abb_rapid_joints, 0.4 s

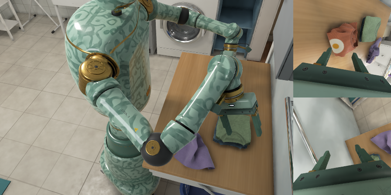R joints 78 38 -53 107 153 164 76, 538 -267 1151, 43 -31 -85, -85 18 -49, 80. L joints 47 50 -46 87 115 -91 37, 493 262 915, 4 -51 -86, -21 -84 49, 64. Torso joints 374. Base. Camera 416 -757 1790, -24 64 -73, 96 28 -6
T_ROB_R: MoveAbsJ [78.5,38.2,-53.5,106.9,153.0,164.5,75.9], vmax, fine, tool0;
T_ROB_R: g_MoveTo 80.0;
T_ROB_L: MoveAbsJ [46.7,49.9,-46.3,86.6,115.4,-90.8,36.6], vmax, fine, tool0;
T_ROB_L: g_MoveTo 64.4;
Set_torso [373.8];
Set_base [0.0,0.0,0.0];

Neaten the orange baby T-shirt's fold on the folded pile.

T_ROB_R: MoveAbsJ [78.5,38.2,-53.6,106.9,152.9,164.5,75.9], vmax, fine, tool0;
T_ROB_L: MoveAbsJ [42.3,52.4,-43.5,84.4,119.2,-85.6,37.0], vmax, fine, tool0;
T_ROB_L: g_MoveTo 67.4;
Set_base [0.0,-0.1,0.0];
